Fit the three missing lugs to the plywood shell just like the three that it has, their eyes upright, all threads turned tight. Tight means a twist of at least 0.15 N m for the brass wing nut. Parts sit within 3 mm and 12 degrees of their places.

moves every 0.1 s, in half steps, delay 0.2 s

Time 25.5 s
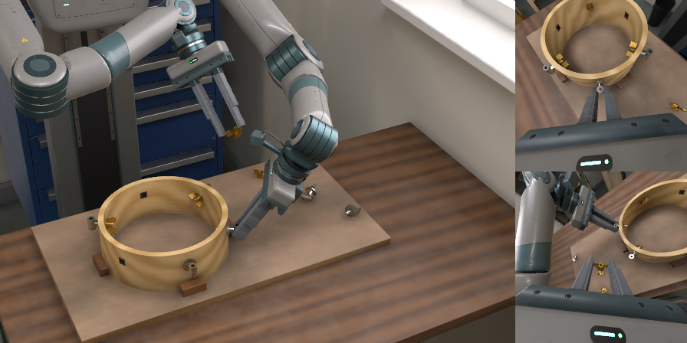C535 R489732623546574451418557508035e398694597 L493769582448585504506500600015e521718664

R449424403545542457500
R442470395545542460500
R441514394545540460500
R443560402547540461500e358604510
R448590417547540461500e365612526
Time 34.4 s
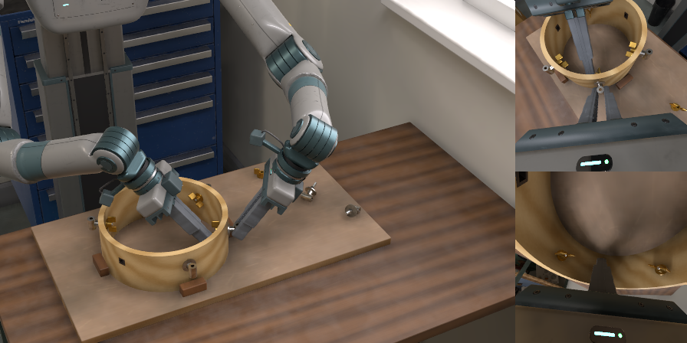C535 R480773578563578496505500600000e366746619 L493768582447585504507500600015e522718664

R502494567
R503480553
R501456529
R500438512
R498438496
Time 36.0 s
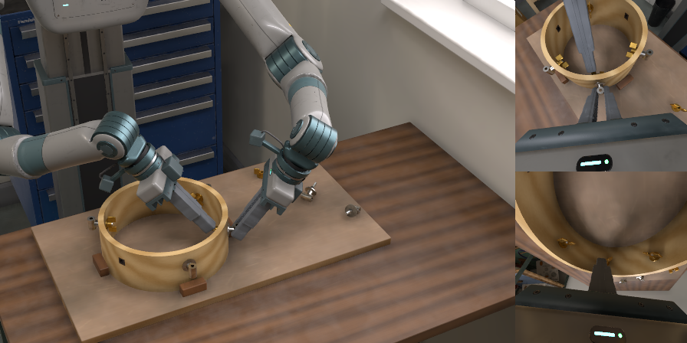C535 R480763579563578497505500600000e368743617 L493768582447585503507500600015e521718664

R496516488
R497538486
R497556493
R499556506
R499546521
R504524544
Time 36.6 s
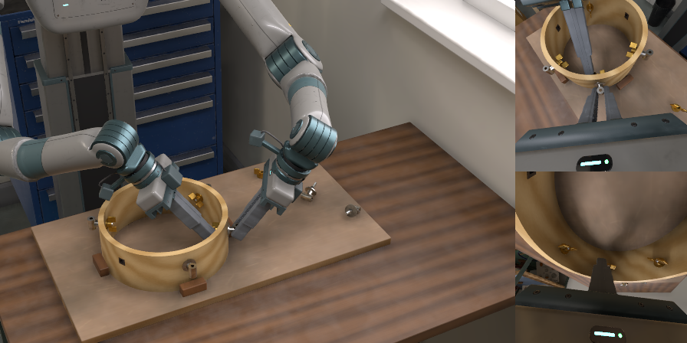C535 R480769577563578497505500600000e367745619 L493769582448585503506500600015e521718664

R503508565e493522524
R503494565
R501480552
R501456529
R502438513
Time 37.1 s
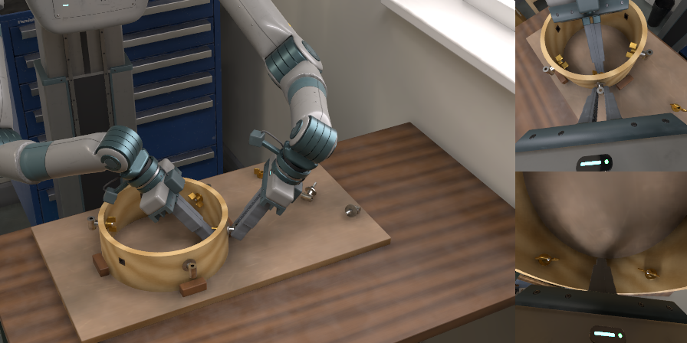C535 R481774586563578496506500600000e365749623 L493768582447585504507500600015e521718664

R499438497
R501448482
R499468460
R495486439
R492500436
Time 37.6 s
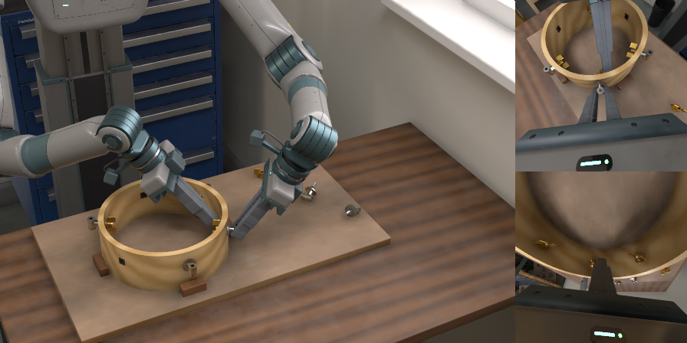C535 R481764587563578497505500600000e367746620 L493768582447585503506500600015e521718664

R493514449
R496538472
R498556492
R499556506
R499550521
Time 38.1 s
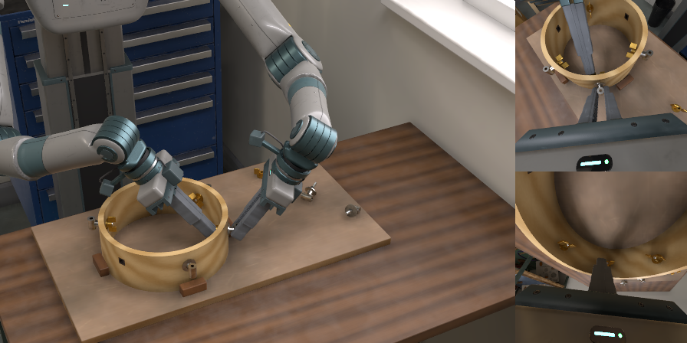C535 R481767577563577497505500600000e367744618 L492769582447585504507500600015e521718664

R504530544
R503510565
R502494567
R501482552
R501456529
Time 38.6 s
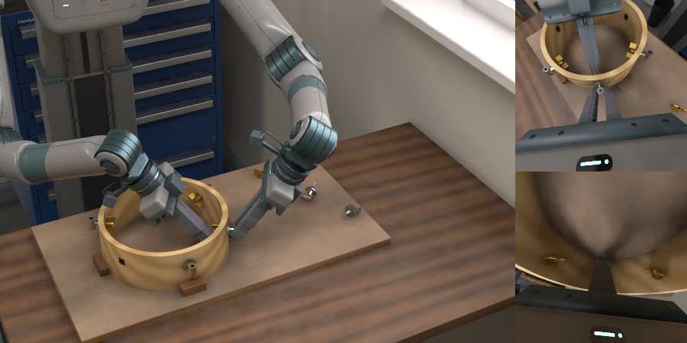C535 R481774583563578497506500600000e366749623 L492769582447585504507500600015e521718664

R500440512
R499438497
R500448484
R499466460
R495484439
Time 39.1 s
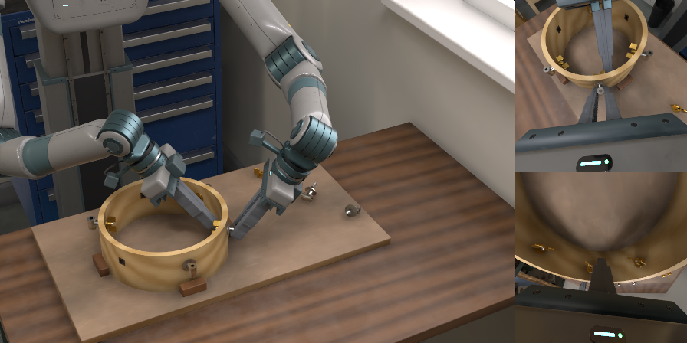C535 R481766588563578497506500600000e368747621 L492768582447585504506500600015e521718664

R493498438
R491504453
R478502468e482490487
R467504485493502500500
R467508508478502501500
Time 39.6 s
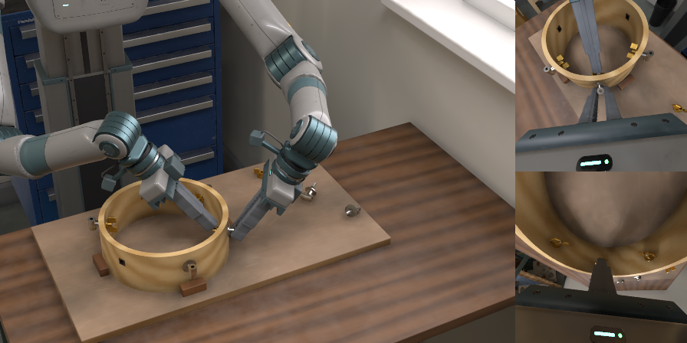C535 R481764579563578498505499600000e368743617 L492768581447585503506500600015e521718665

R474510519460500501540
R487512525447500503540
R496512526444500503540
R499508521454500502512
R501504514466500503500
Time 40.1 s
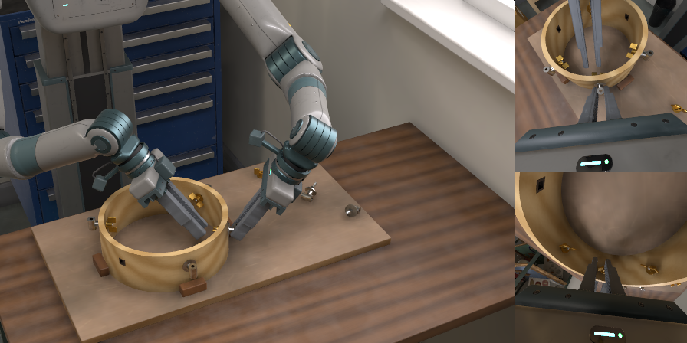C535 R476766580562576481505521598043e360749622 L492768582447585503506500600015e521718665

R499500509
hold
hold
R499500502498500499500
hold
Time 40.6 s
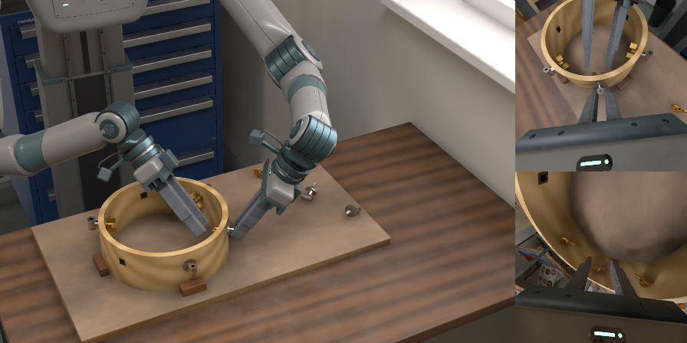C535 R476767582561572467505539592046e359751625 L492768582447585503506500600015e521718665

hold
hold
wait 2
R510496499490500501500
R524494496481502500500
R530494497481502500500e526496499
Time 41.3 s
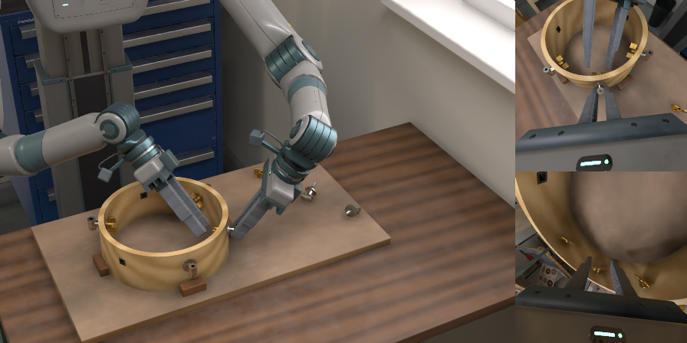C535 R476768582561571466505539592046e359752626 L492768582447585503506500600015e521718665

R524496498e523494493
R514496499495500501500
hold
hold
hold
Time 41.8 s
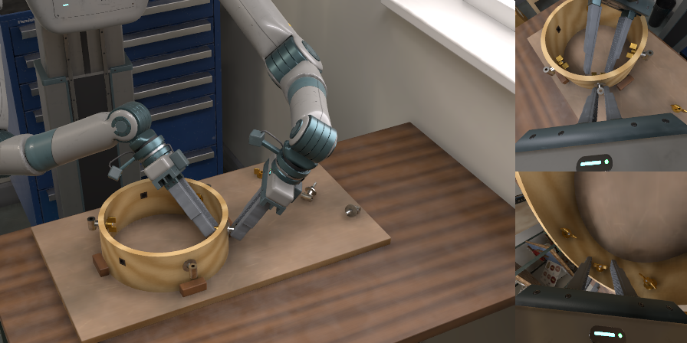C535 R481767582561568459505547588046e363751625 L492768582447585503506500600015e521718665

R497498501500500500460
R497498501500500500460
R497498501500500500465
hold
R497498501503500499500
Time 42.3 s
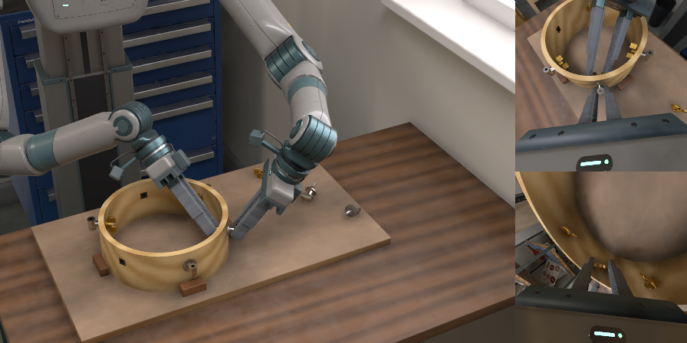C535 R481767582560569459505548588035e363751625 L492768582447585503506500600015e521718665

R497498501515500498500
R498498503530500497500
R498500503542500497500
R498500503546502498500
R498498503549502497500 L498498503
R498498503546502498500 L499498502
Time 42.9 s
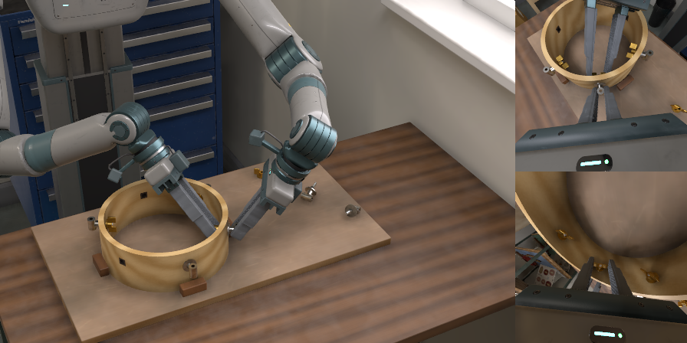C535 R481767582561574474505530595035e364749623 L492768582447585503506500600015e521718665

R498496503533502496500
hold
hold
R497498501503500499500
hold
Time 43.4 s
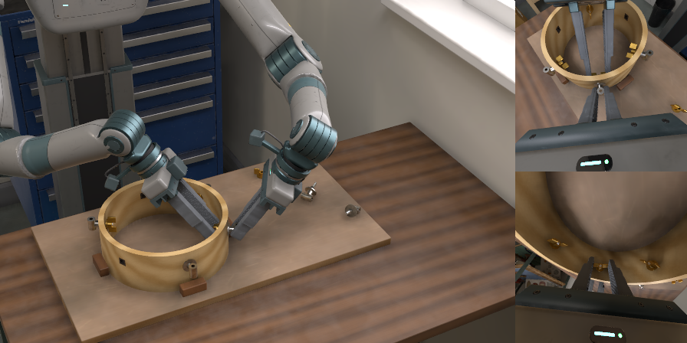C535 R481767582562577489506509599035e367747621 L492768582447585503506500600015e521718664

hold
hold
R496498502514500499500e506486487
R498498503526500499500
R498498503526500499500
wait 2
R497498501503500499500
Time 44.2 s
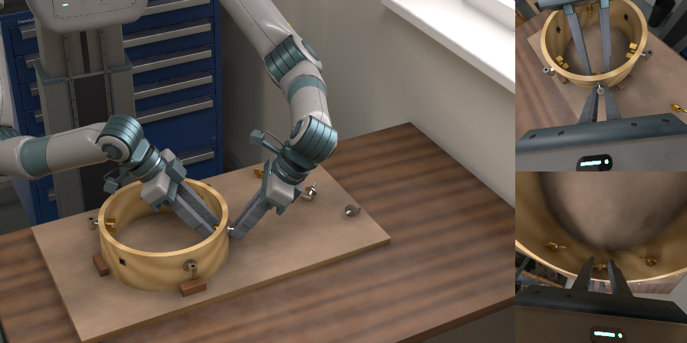C535 R481767582563578498506498600035e368745619 L492768582447585503507500600015e521718664

hold
hold
hold
R496498502500500500511
R496496502
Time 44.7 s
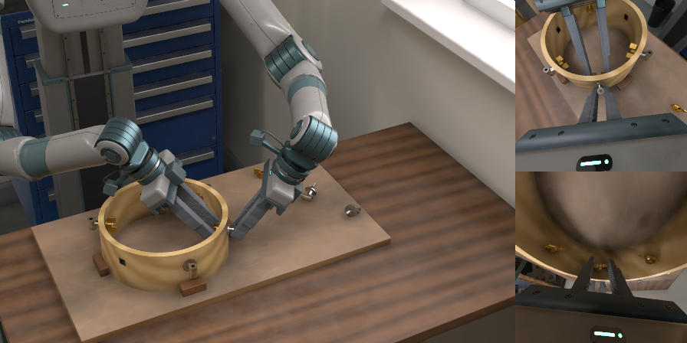C535 R481767582563578500506496600035e368745619 L492768582447585503507500600015e521718664

hold
R495494501
R485498502497500501500
R473498502496500500500
R470494496493500500500
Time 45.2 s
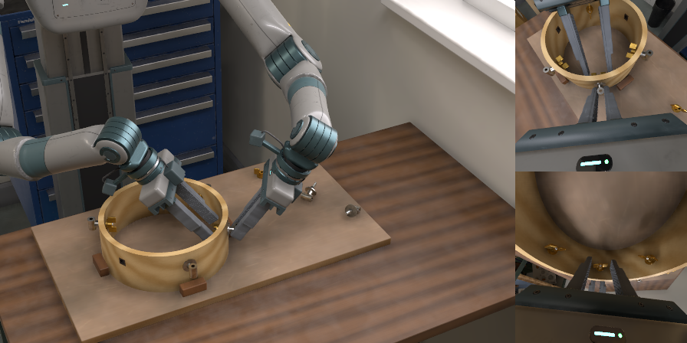C535 R481767582563578500506496600046e367745619 L492768582447585503507500600015e521718664

R475488487
R485480479496500500500
R494476475497500501460
R504482482500500500460
R511488490500500500472
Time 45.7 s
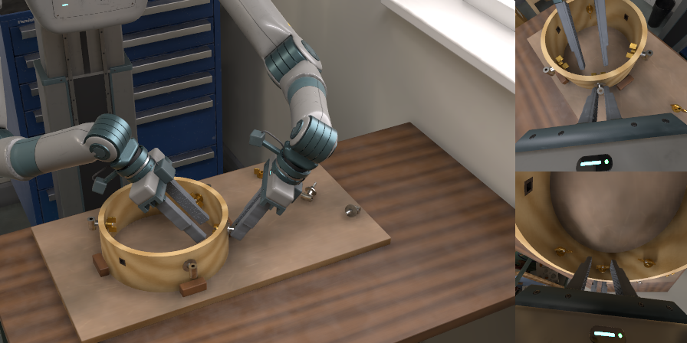C535 R476765579563578497506500600028e364744617 L492768582447585503507500600015e521718664

R518494497
R522498499
R516504496
R511508493
R504512493
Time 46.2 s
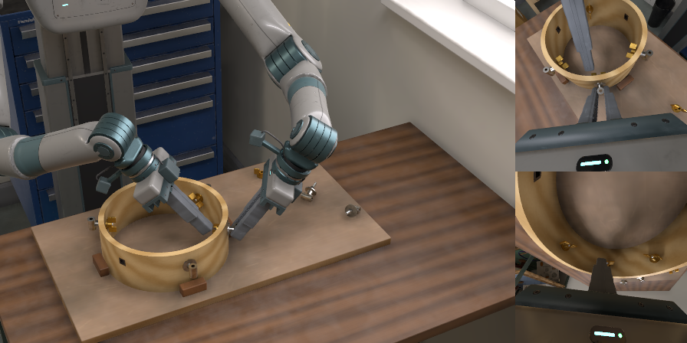C535 R480764578563578497506499600000e367743616 L492768582447585503507500600015e521718664

R500514496
R498514499
R498516499
hold
hold
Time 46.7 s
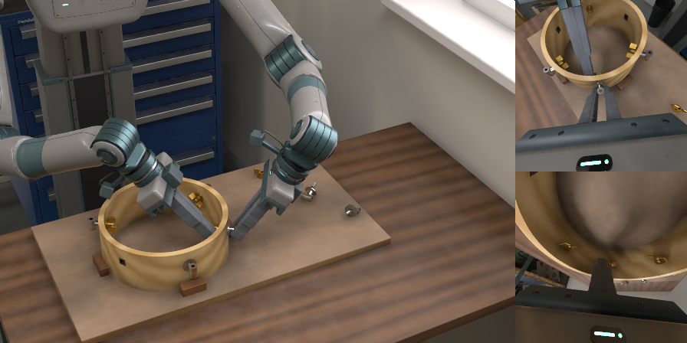C535 R481766577564577497505500600000e368743617 L492768582447585503507500600015e521718664

R496514500
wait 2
R497506501
R495498501500500500500
R480498502
R467498504
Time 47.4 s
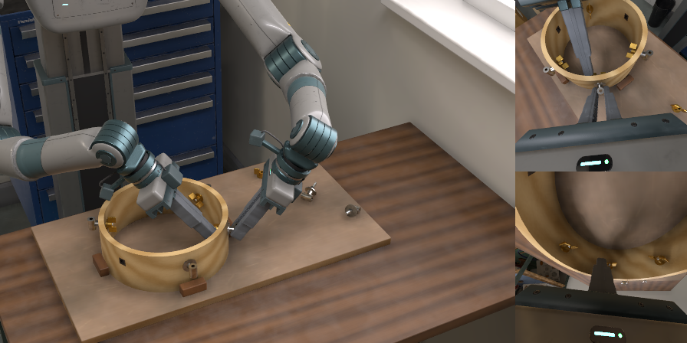C535 R481766577564577497505499600000e367743617 L492768582447585503506500600015e521718664

R467498504
R477496503
hold
hold
hold
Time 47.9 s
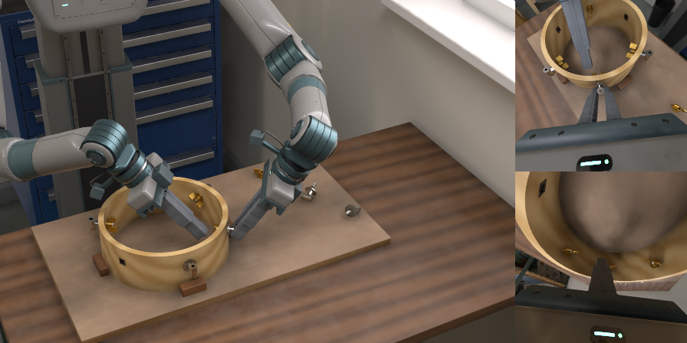C535 R476766577564577497505499600000e363744617 L492768582447585503507500600015e521718664

hold
hold
R499498502
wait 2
L499498502500500500512
R499496502 L501496503
hold
R496494502500500500532 L501494503
R496494502496496500500 L503488502
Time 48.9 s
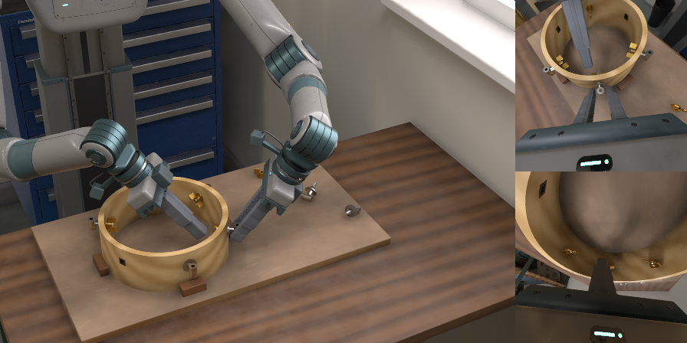C535 R476766577564577497505499600000e363744617 L493768582447585504507500600027e521718664

R495490501490490501500 L508478502501498498505
R491482504481478500500 L517458506507492492500
R487470506474466501500 L525436513515484483500
R490462505468458502500 L530420528525470471500e538442495
R497458505464454502500 L533416546533460461500e556422504
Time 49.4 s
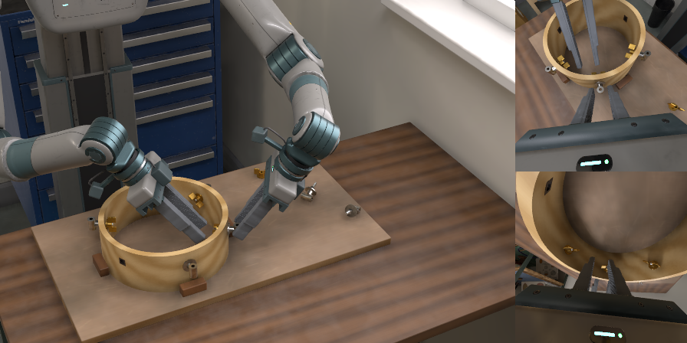C535 R476764577564577497498506600032e361743615 L495765582448585504504498600032e523715664

R506458501463454503500 L540422562534452455500e569406509
R517458499461452502500 L549430570536448452500e568396515
R524460496461452502500 L559442576533446450500e565390516
R529464494462452500500 L565454577529444448500e560386517
R530466493462454500500 L572470579525444447500e553390521
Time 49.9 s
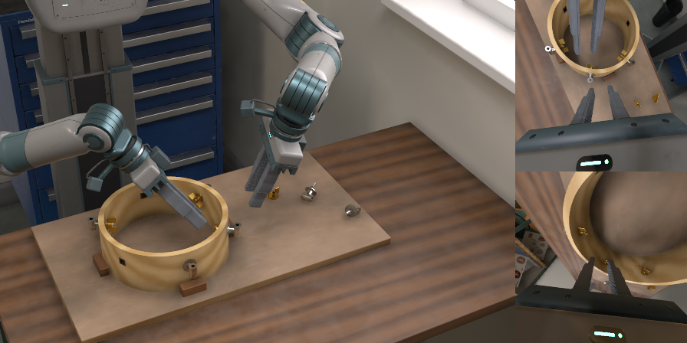C535 R476756577564577498467530590032e361735608 L502749592472595512472480594032e536697667

R533468492462452500500 L573482580522442445500e544392520
R533470492461452502500 L574496582519442446500e535402519
R533472492461452502500 L575510585514444446500e528418519
R536474491462454500500 L576530591511452451500e527446528
R537476492462454500500 L576550595506462459500e530482539
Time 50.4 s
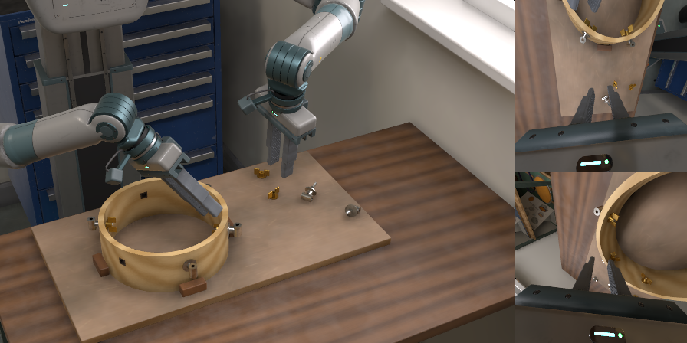C535 R483750575564577499440550562032e366727602 L517745607502597523431485571032e547676673

R538480495464454502500 L570574596504476474500e536516557
R538482495465456500500 L560592590e534538560
R533490499472466500500 L541588567
R526496499481476500500 L523570542501500498500
R513498501 L508540521
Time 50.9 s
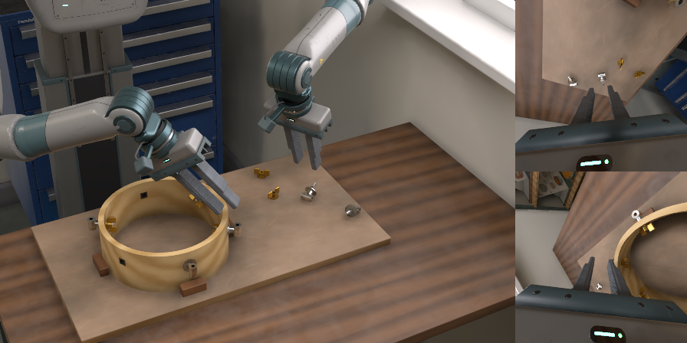C535 R491746574563577500425561525032e372719599 L531758626518594529416500554032e554677684

L500518507
R499498502
hold
hold
hold
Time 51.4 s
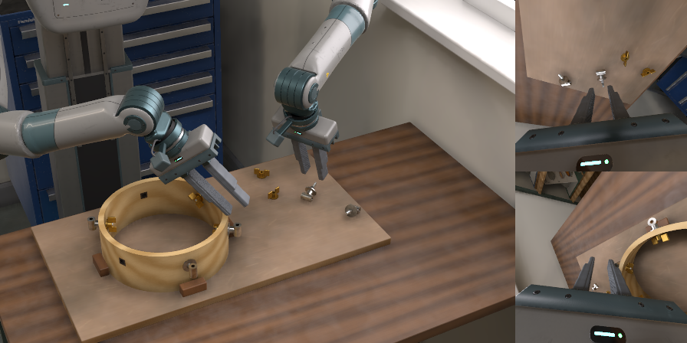C535 R494746574563578500423562516032e374718598 L534766629519594529416500554032e554680685

R497498501
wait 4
R496496502
hold
hold
hold
L497520510500496500497
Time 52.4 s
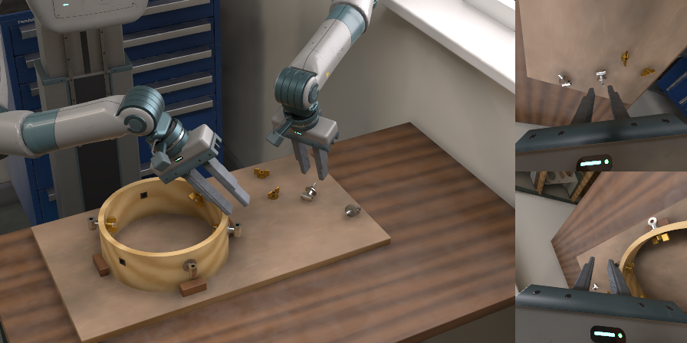C535 R494746574563578500424562516032e373718598 L534766629519594529416500554032e554680685

L495544516500494500497
L498558522500494500500
L499558521
L502542515
L500528512
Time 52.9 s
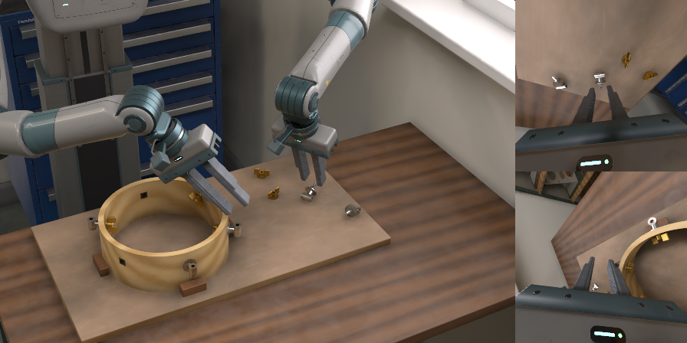C535 R494746574563578500424562516032e373718598 L534773632518594530414500551029e554684687

L501514505
L498504503500498500471
L498500503
hold
hold
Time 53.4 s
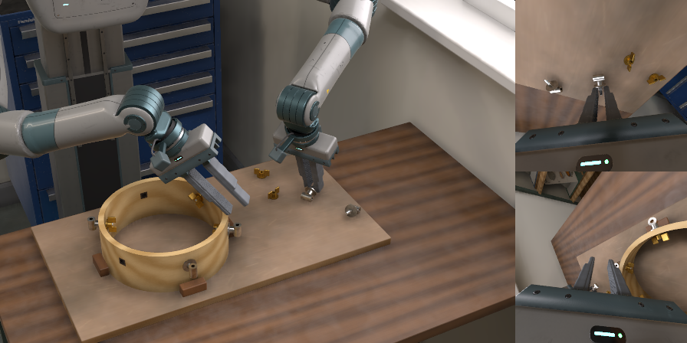C535 R494746574563578500424562516032e373718598 L534777633517594530414500551008e554686688

R497498501498498499500 L497496501497500501500
R497498501497496498500 L495486497496500502500
R498498499494492499500 L490474489495498509500
R502498497488486500500 L469462462485494524500
R506496494483480501500 L449454434475488541500e509488512
R509494496478474501500 L432450407467484557500
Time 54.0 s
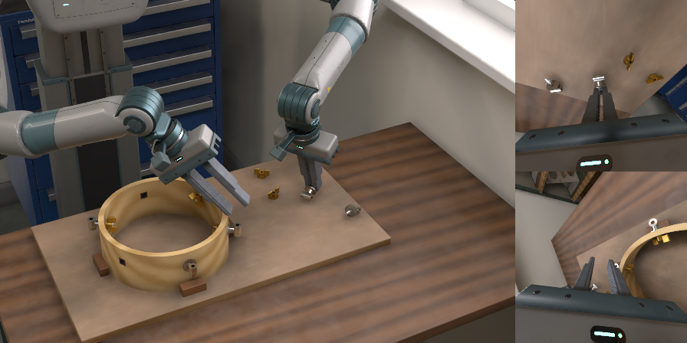C535 R494746574564577500424563513032e373718598 L533775632515595528413499550007e555685689

R511492497477472500500 L425448392463482564500
R510488499477470500500 L422450382463480569500
R509486501477470500500 L422452378462480570500
R506488501479474499500 L424452374464480571500
R505490503484480500500 L427452374465482573500
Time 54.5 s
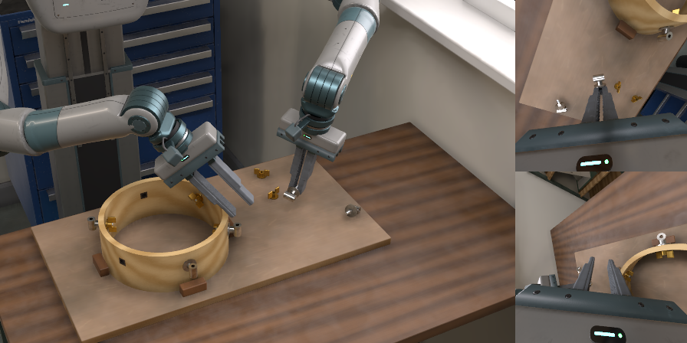C535 R497745573563577500423563489032e375714597 L520766613474596506414474543007e555687691

R502492504489488498500 L432454377466482571500
R501496503 L437456384469482566500e456564457
L449466406477486554500e456552457
R499498502500500500500 L460474431483490539500
L474484461
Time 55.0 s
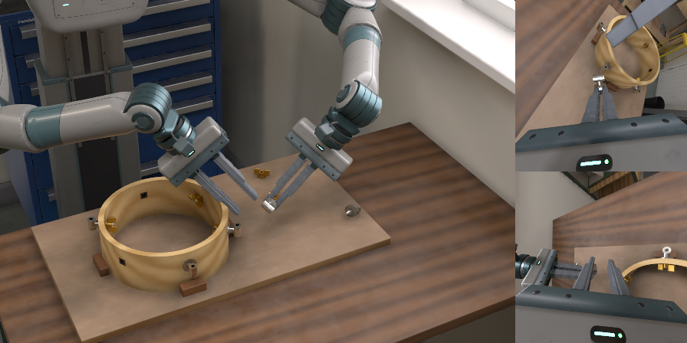C535 R498744573564577500425562475032e376713596 L507757588433572481429444543007e549699685

hold
hold
R496498502
hold
L497498501
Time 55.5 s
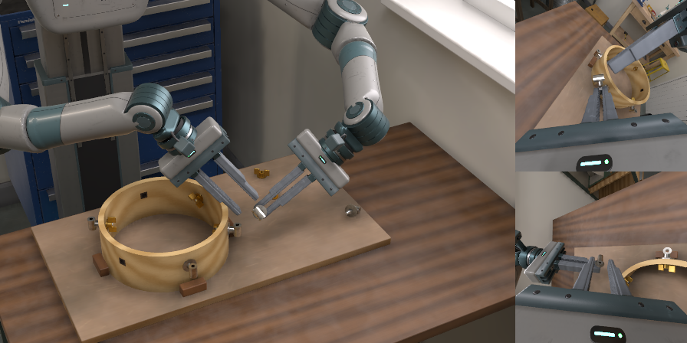C535 R498744573564577500425561475032e376713596 L504755581425561475435438544007e546702683

hold
hold
hold
R511512502499498502500
R524526503
R533536504499498502500
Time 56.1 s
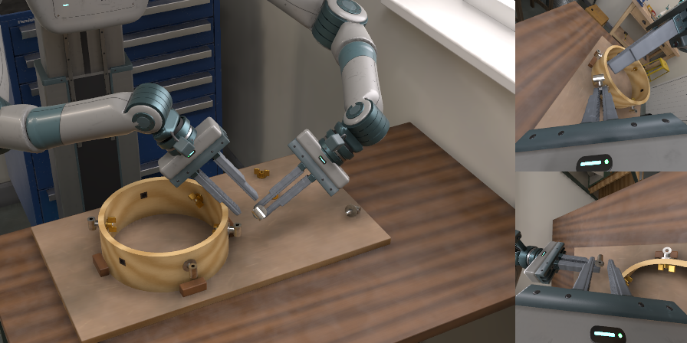C535 R498744573563577500425561475032e376713596 L503755581425561475435438544007e546702682

R533536504499498502500
R524528503
R513518501
R506508501
R500502500498500499468
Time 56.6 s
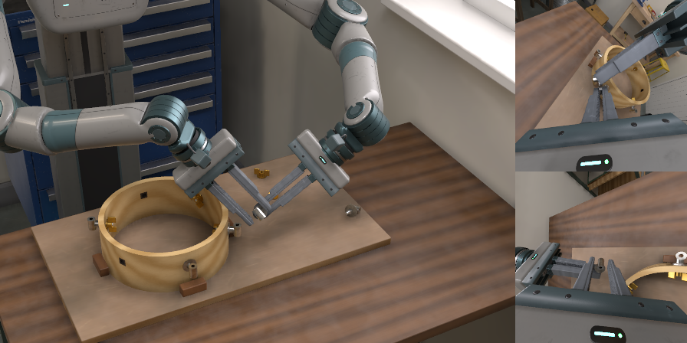C535 R505751573562578501425560473032e383714599 L504755581425561475435438544007e546702682

hold
R497498501
hold
L496496502500500500517
hold
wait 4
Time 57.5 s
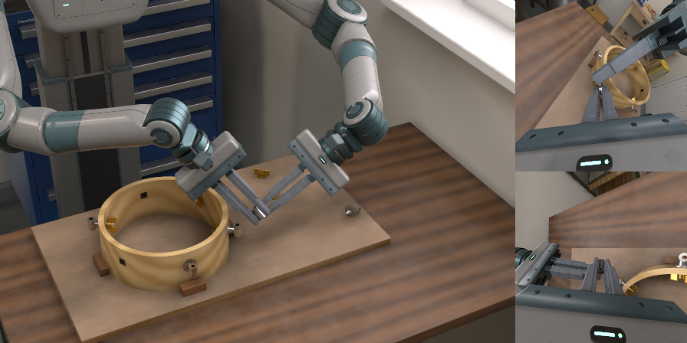C535 R505751573563578501425560473015e383714599 L503755581425561475435438544007e546702683

L499498502
L505494503
L510486506
L519474514502500497500
R495496501502502501500 L519468526507502492500
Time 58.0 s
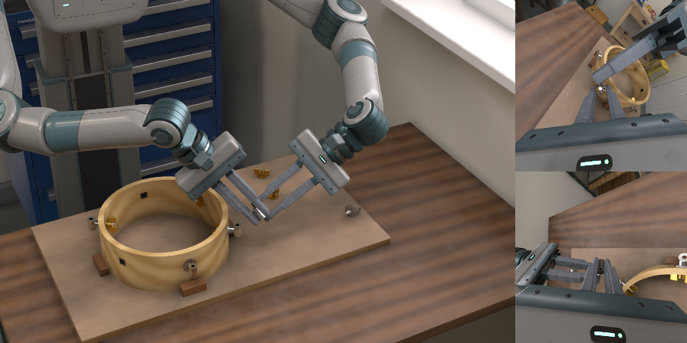C535 R505752573563578500425560473015e383714599 L504754581425561475435438544024e547701683

R485494493505504503500 L497472543519504481500
R468490483511506505500 L466484559530506469528
R438488460518512509500 L443494571540508461500
R410486441528518512500 L434506574543508456500e497438466
R388488427534522518500 L438514579546510455500
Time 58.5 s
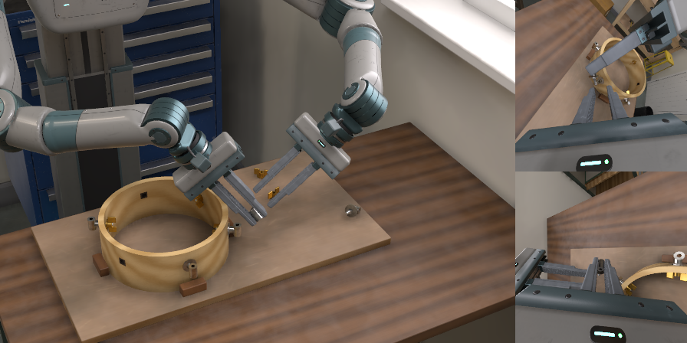C535 R501751570561580502423560478015e381713598 L503750590434574486427442537053e550694684

R377488421539524521500 L446522584544510454500
R372490425538526523500 L459528590546510455500
R369492427537528525500 L473532594546508455500
R366494432536528526500 L488534593546508455500
R362498435536528526500 L501534594544508454500
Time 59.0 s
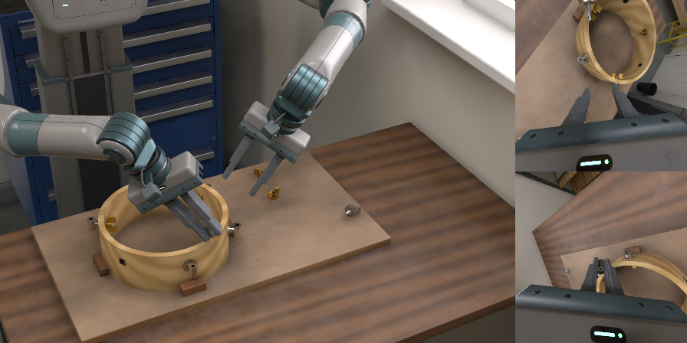C535 R478749555550585513414550506015e373705592 L492755606460590516413457526052e548684676

R359504440536528526500 L516534594546510455500
R357514450534528528500 L526534593546510455500e458498449
R358528465533530530500 L536532592546510455500e459498452
R362546481532530531500 L539530589546510455500e456504452
R381570503530528532500 L541526586543510456500e456494452
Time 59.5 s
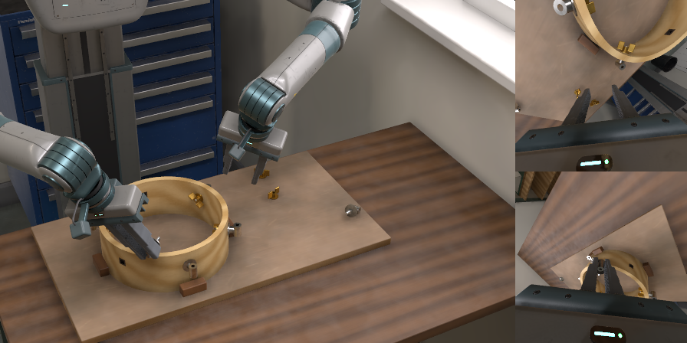C535 R450751542538589526410528534015e367698588 L495763625490588546405478521052e541683667

R406584520528526531500 L541524579541508459500e451488447
R442582530522522525500 L534522563532506466500e457486455
R471564529515516518500 L524520545523504477500e463494464
R490536520507508511500 L515512525513502487500
R497516512503504507500 L506506513506502494500
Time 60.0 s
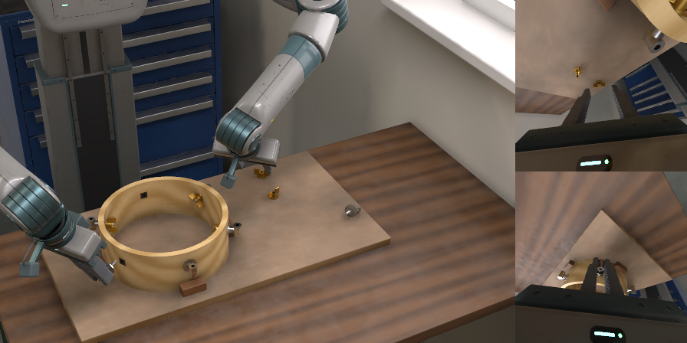C535 R432766544526589537415503553015e364702589 L503768640514572568403498523052e534681659

hold
R499498506
L498498503
hold
hold
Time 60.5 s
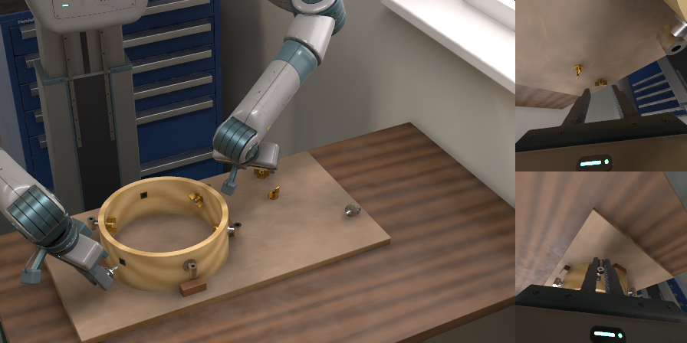C535 R432769545524589538416500555015e365703589 L504769641517570570403500523052e532681657

hold
hold
hold
R501496505 L501500503
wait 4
R503496511 L502512520500502500500
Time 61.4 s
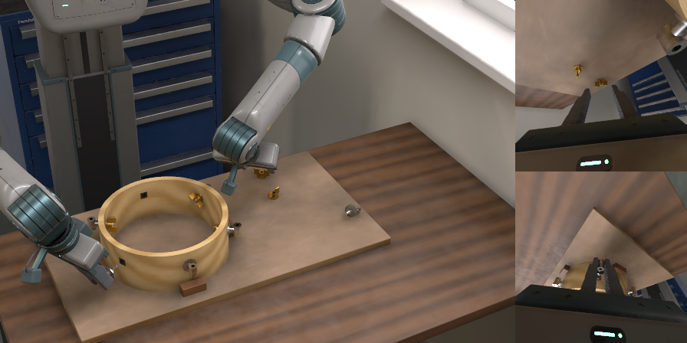C535 R432769546524589538416500555015e365703589 L504769641517570570403500523052e532681658

R508494517498500499500 L504526535500504500500
R512494523 L508536545
R515494525 L509536543500504500500
R515494525500500500500 L508528533
R513496524 L504520524
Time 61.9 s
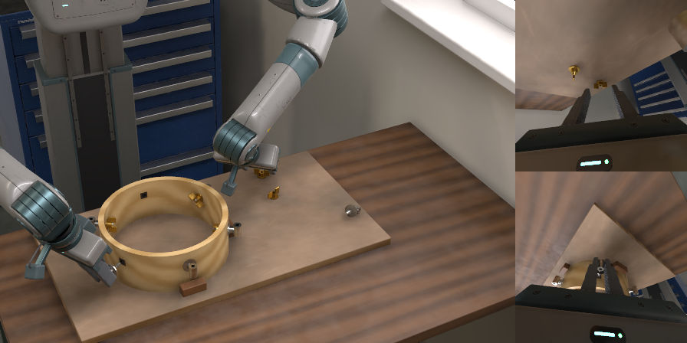C535 R434768548525590537416500554015e363704590 L505774647518570569403500525052e535683660

R511498521
R507498519 L500504507500500500496
R507498516
R505496515
hold
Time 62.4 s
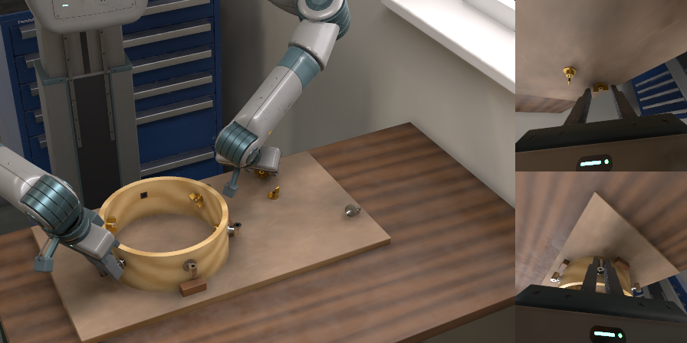C535 R436768552524590537416500555015e362706590 L505777650519570569403500526048e536685662

hold
hold
L499498502500500500460
R501496503 L499498502500500500460
L499498502500500500463
hold
